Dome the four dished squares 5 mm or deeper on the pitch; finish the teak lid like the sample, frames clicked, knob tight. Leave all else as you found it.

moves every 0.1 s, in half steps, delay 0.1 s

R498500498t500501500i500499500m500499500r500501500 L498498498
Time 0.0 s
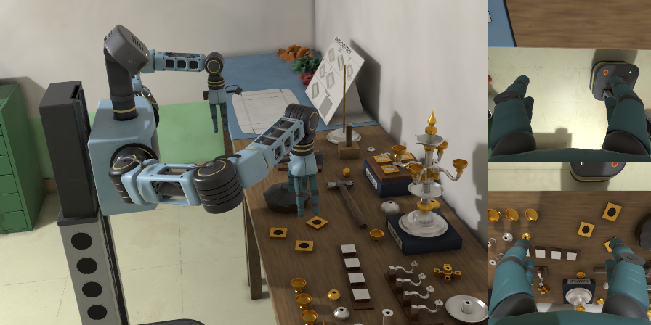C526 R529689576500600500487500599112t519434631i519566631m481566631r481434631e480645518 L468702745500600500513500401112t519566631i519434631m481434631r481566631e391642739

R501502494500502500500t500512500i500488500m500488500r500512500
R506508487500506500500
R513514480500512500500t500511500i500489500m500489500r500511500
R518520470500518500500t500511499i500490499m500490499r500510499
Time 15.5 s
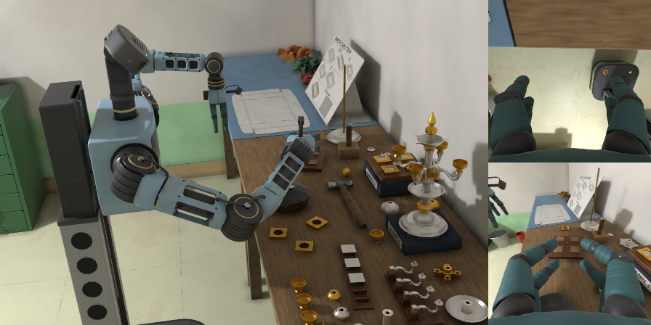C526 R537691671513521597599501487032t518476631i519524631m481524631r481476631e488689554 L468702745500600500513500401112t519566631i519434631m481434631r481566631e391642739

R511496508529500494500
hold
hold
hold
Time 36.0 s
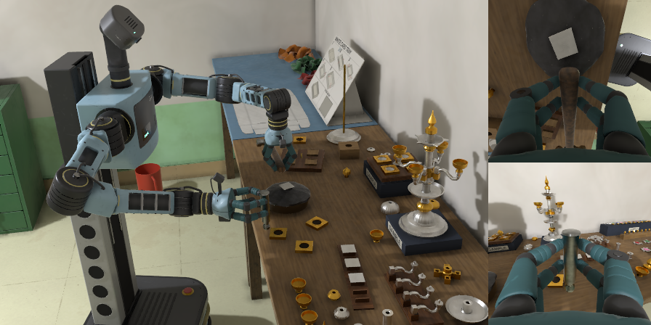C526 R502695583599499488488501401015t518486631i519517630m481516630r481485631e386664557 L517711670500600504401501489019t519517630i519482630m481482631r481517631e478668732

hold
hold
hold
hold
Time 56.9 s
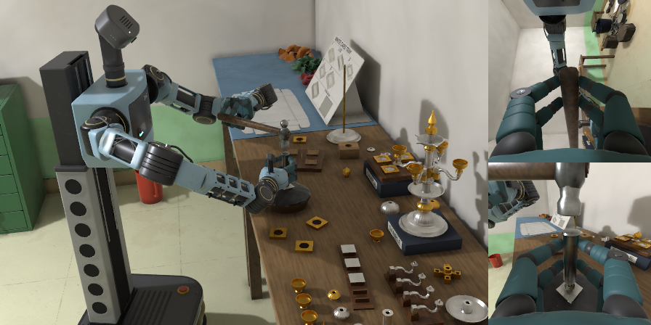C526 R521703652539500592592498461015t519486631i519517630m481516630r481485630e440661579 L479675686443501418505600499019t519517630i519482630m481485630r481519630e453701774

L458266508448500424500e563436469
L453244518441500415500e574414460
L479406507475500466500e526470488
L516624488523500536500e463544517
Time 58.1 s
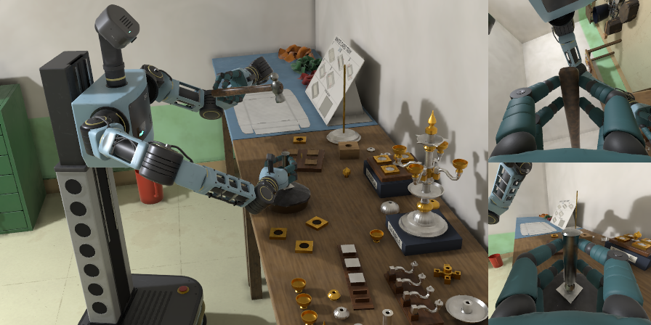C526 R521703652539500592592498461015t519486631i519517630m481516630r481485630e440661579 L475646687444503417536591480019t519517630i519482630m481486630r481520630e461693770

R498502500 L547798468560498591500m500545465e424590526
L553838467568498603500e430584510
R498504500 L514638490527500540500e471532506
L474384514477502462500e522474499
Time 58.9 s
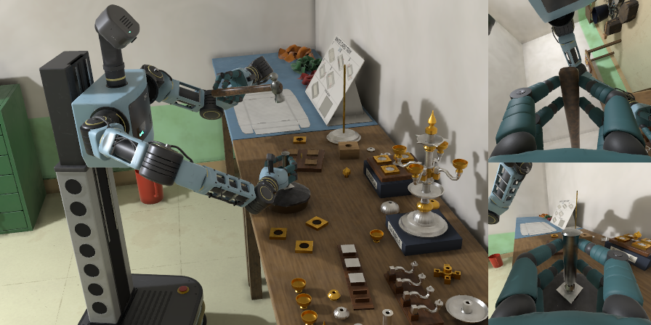C526 R521703652539500592592498461015t519486631i519517630m481516630r481485630e440661579 L475646687444504417536591480019t519517630i519482630m481486630r481520631e461693770

L547798470560500591500m500545465e424590526
R498504500 L553838467568500603500e430584510
L514638488529500540500e471532506
L474384512477500462500e520474501
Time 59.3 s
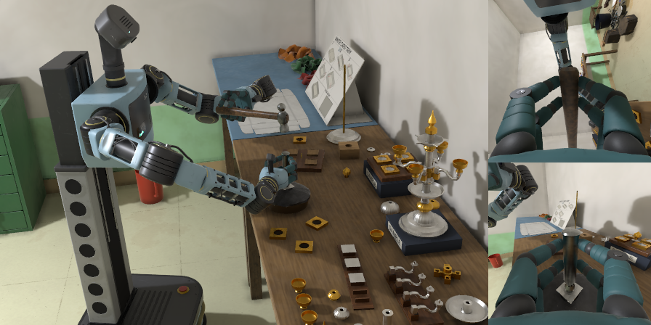C526 R522703653539500592592498461015t519486631i519517630m481516630r481485630e440661579 L480675684443502418505600499019t518517630i519482630m481485630r481519630e454701772

L447198531441498405500m500547463r500455462e567422485
R496502499 L442168536430500395500t500471484m500542466r500450459e586400464
L469368516468502455500e533464482
L511606492518500531500e468538514
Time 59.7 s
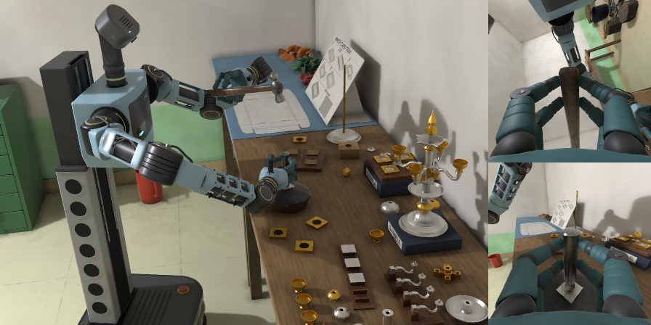C526 R521703652539500592592498461015t519486631i519517630m481516630r481486630e440661579 L475646687444504417536591480019t519517630i519482630m481486630r481520630e461693770

L547798470560498591500t500469484m500545464e424590526
R500504500 L553838469568498603500e430584510
L514638488529500540500e471532504
L474384512477502462500t500470484m500543466r500452460e522474499
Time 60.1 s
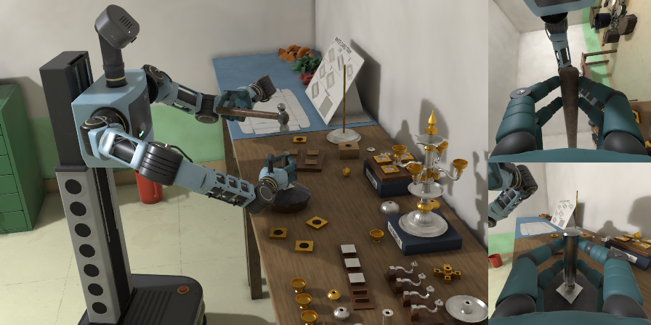C526 R521703652539500592592498461015t519486631i519517630m481516630r481485630e439661579 L480675684443502418505600499019t518517630i519482630m481485630r481519630e454702772

L447198531439500406500t501468483m500547463r500455462e569422484
L442168536430500395500t500470484m500542467r500450460e586400464
L469366516468500455500r500450458e533462484
R498502500 L512606490520500531500e468538514
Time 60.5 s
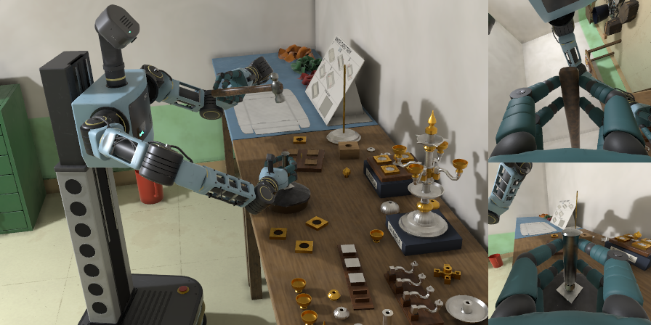C526 R521703652539500592592498461015t519486631i519517630m481516630r481486630e440661579 L475646687444504417536591480019t519517630i519482630m481486630r481520630e461693770

L547798468560498591500t500469483m500544465r500452460e426590526
R500504500 L553838467568498603500e430584510
L514638490527500540500e471532506
L474384514477502462500e520474499
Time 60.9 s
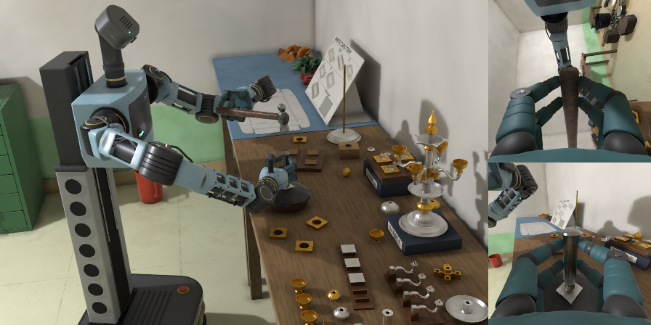C526 R522703653539500592592498461015t519486631i519517630m481516630r481485630e440661579 L480675684444502417505600499019t518517630i519482630m481485630r481519630e454702772

Rt500527486i500457469r500544461 L447198531439500404500m500547464r500455462e567424483
L442168536430500395500t500470484m500542467r500450459e586400464
L469366516468502455500e534462485
L511606492520500531500e468538514
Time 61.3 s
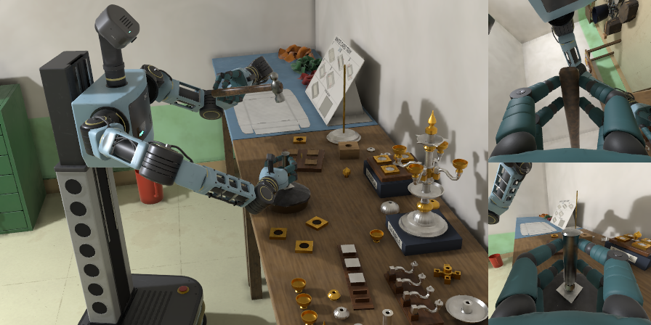C526 R521703652539500592592498461015t519486631i519517630m481516630r481486630e440661579 L475646687444504417536591480019t519518630i519482630m481486630r481520631e461693770

R498502500 L549798469560498591500e424590524
L553838467568498603500m500544465r500452460e430584510
R498504500 L514638488529500540500e471532506
L472384514477502462500e522474499
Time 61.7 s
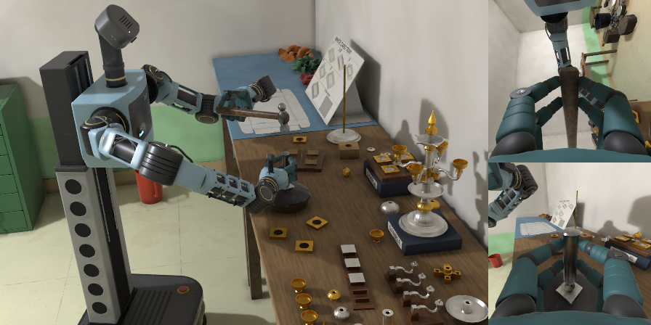C526 R522703652539500592592498461015t519486631i519517630m481516630r481485630e440661579 L480675684443502418505600499019t518517630i519482630m481485630r481519630e454702772

R496502499 L447198531439500404500t501468483m500547464r500455462e567422483
L442168536430500395500m500541468r500450459e586400464
L471366516468500455500e533464484
L511606492520500531500e468538514
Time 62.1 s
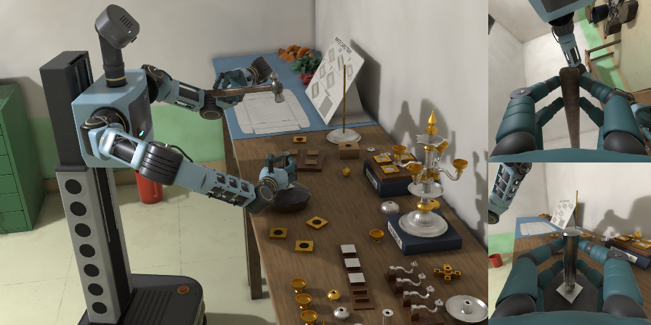C526 R521703652539500592592498461015t519486631i519517630m481516630r481486630e440661579 L475646687444504417536591480019t519518630i519483630m481486630r481520631e461693770

L547798470560498591500m500544466e424590526
R500504500 L551838467568498603500e430582510
L514638488527500540500e471532506
L476414511482502471500e514482502
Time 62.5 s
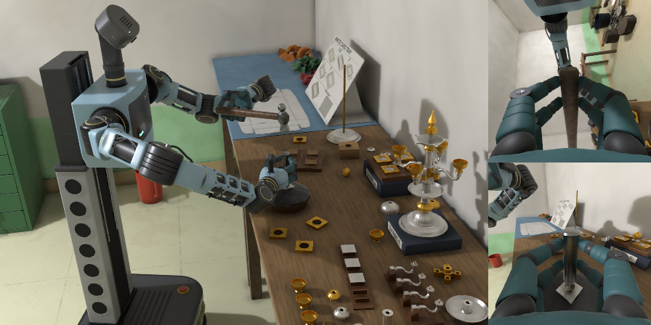C526 R522703653539500592592498461015t519486631i519517630m481516630r481485630e440661579 L480675684444502417505600500019t519517630i519482630m481485630r481519630e454702772

L474382512479500463500i500546462m500547464r500455462e520474505
R496502499 L492474503497500492500t500470484i500548461m500542467r500451460e506492503
L505552497510500514500t500469483m500544465
L508546497
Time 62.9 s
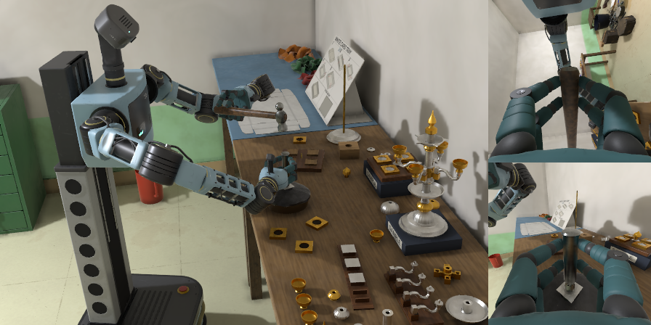C526 R521703652539500592592498461015t519486631i519517630m481516631r481486630e440661579 L478669685444503418512599496019t518517630i519482630m481484630r481519630e454700773

hold
hold
L496498499497500495500
hold
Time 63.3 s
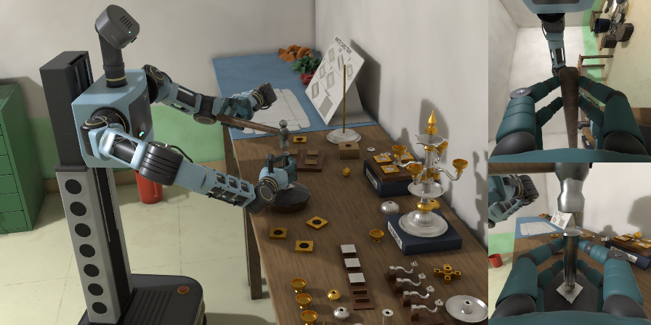C526 R521703652539500592592498461015t519486631i519517630m481516630r481486630e439661579 L479675684443503418505600500019t519517630i519482630m481485630r481519630e453701773

R498504500
hold
hold
L490432511483500477500
L479358521466500455500
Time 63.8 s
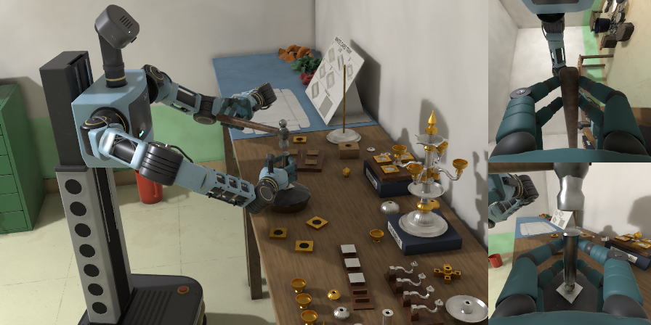C526 R521703652539500592592498461015t519486631i519517630m481516630r481486630e440661579 L479675684443503418506600500019t519517630i519482630m481485630r481519630e453701773

L465264531444500425500i500547461m500543467e556440476
L459244533437502416500e570420463
L482404512472502468500e526472486
R496502497 L516624486523500536500e464542515
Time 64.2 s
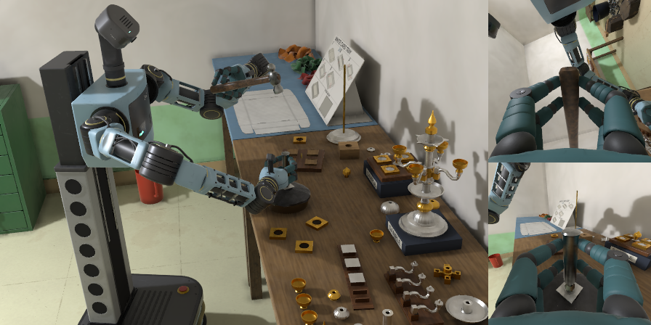C526 R521703652539500592592498461015t519486631i519517630m481516630r481486630e440661579 L475644688444502417537590477019t519517630i519482630m481485630r481519630e461693770

L547806466564498592500m500545465r500452460e424590526
R500504500 L549840465571500601500e430582510
R498504500 L512638488529500540500e471532506
L474384514475500462500e520474501
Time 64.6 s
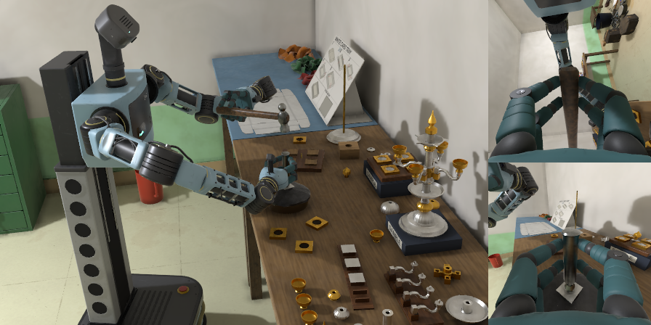C526 R522703652539500592592498461015t519486631i519517630m481516630r481485630e440661579 L480676685443501418505600498019t519517630i519482630m481485630r481519630e453702772

R496502499 L451200533439498406500i500546462m500547463r500455461e567424485
L446170539430500397500t500470484i500548461m500542467r500450459e586402464
L471366518470500455500e535464483
L510604489520500531500e468538512
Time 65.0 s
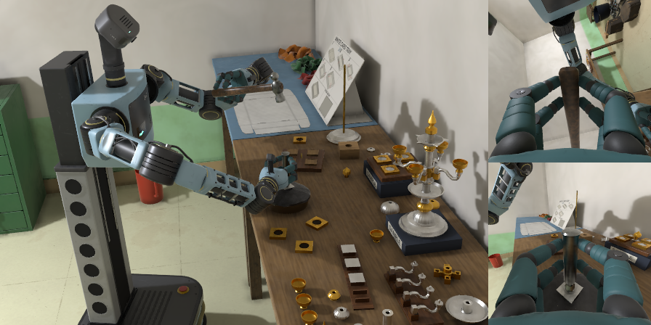C526 R521703652539500592592498461015t519486631i519517630m481516630r481486630e440661579 L476646688444502417535591479019t519517630i519482630m481486630r481520631e460694770

L545798468560500589500m500545465e426588526
L549838465571500601500e432580511
R498504500 L512638488529502540500e471530506
L474384514477500462500e520474501
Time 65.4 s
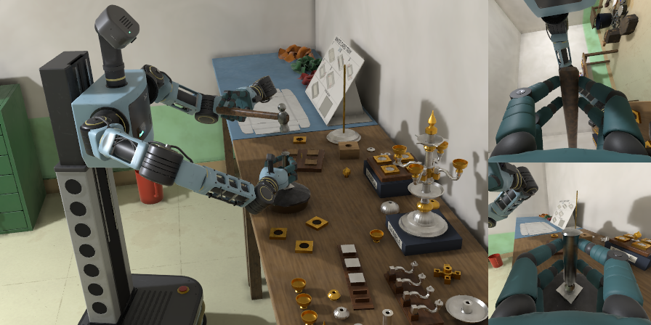C526 R522703653539500592592498461015t519486631i519517630m481516630r481485630e440661579 L480676685443501418505600498019t519517630i519482630m481485630r481519630e453702772

R496502499 L451198533436498408500t501468483i500546462m500547463r500455462e565426485
L446168537428500397500t500470484i500547461m500542467r500450460e584404463
L471366516468500455500t500469483i500547461r500450458e533466482
L510606489520500529500e468536514
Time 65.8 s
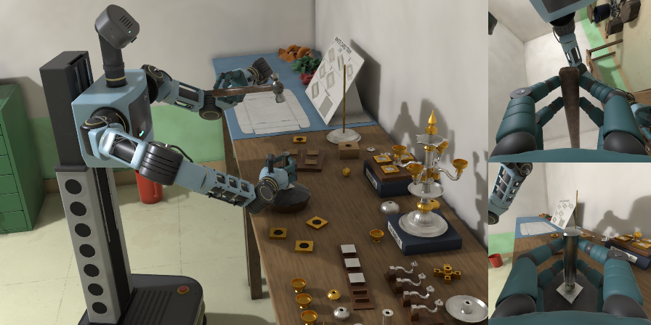C526 R521703652539500592592498461015t519486631i519517630m481516630r481486630e440661579 L476646688444502417535591478019t519517630i519482630m481486630r481520631e460694770

L543798468560500589500m500545465r500452460e426588526
R498504500 L549838467571500601500e432580511
L514636488529500540500e471532506
L476382515477500462500e520474501
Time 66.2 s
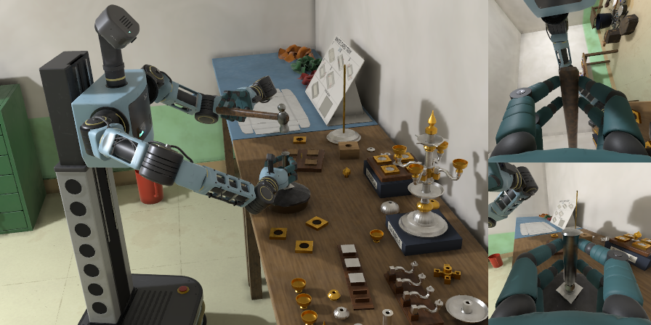C526 R522703653539500592592498461015t519486631i519517630m481516630r481485630e440661579 L480676685443501418505600498019t519517630i519482630m481485630r481519630e453702772

R496502499 L451198533438498408500i500546462m500547463r500455461e567424485
L444168539428500397500t500471484i500548461m500542467r500450459e584402465
L471366518468502455500e533466482
L510606489520500529500e468538512
